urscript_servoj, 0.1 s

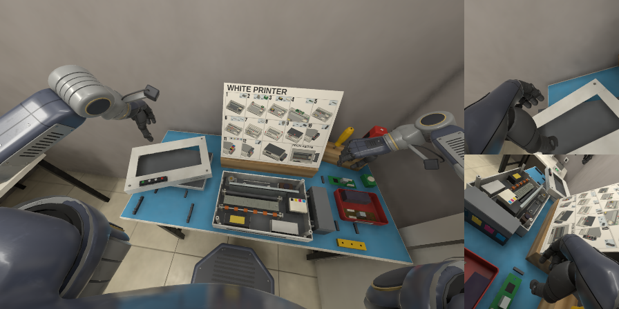R joints 63 83 -92 56 125 -88 -100, 492 -377 933, 3 3 -100, -1 100 3, 20, tips 15 23 124, 15 72 125, 7 44 75, -10 40 66, -21 39 59. L joints 81 91 -71 119 68 -84 59, 443 334 1072, 4 -4 -100, -92 -38 -2, 68, tips 15 -5 124, 21 -88 126, 3 -88 126, -12 -88 122, -27 -90 109. Torso joints 579. Base. Camera 108 10 1431, 59 9 -80, 15 -99 0
servoj([1.0968, 1.4556, -1.6089, 0.9845, 2.1737, -1.5417, -1.7451]) # right
rq_move(202) # right
set_thumb([0.015, 0.023, 0.124]) # right
set_index([0.015, 0.072, 0.125]) # right
set_middle([0.007, 0.044, 0.075]) # right
set_ring([-0.010, 0.040, 0.066]) # right
set_little([-0.021, 0.039, 0.059]) # right
servoj([1.4178, 1.5811, -1.2420, 2.0688, 1.1844, -1.4667, 1.0308]) # left
rq_move(75) # left
set_thumb([0.015, -0.005, 0.124]) # left
set_index([0.021, -0.088, 0.126]) # left
set_middle([0.003, -0.088, 0.126]) # left
set_ring([-0.012, -0.088, 0.122]) # left
set_little([-0.027, -0.090, 0.109]) # left
set_torso([0.579])
set_base([0.000, 0.000, 0.0000])

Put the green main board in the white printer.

rq_move(203) # right
set_ring([-0.010, 0.040, 0.065]) # right
set_little([-0.021, 0.040, 0.058]) # right
rq_move(74) # left
set_middle([0.004, -0.088, 0.126]) # left
set_ring([-0.012, -0.089, 0.122]) # left
set_little([-0.028, -0.091, 0.109]) # left
set_base([0.000, 0.000, 0.0002])
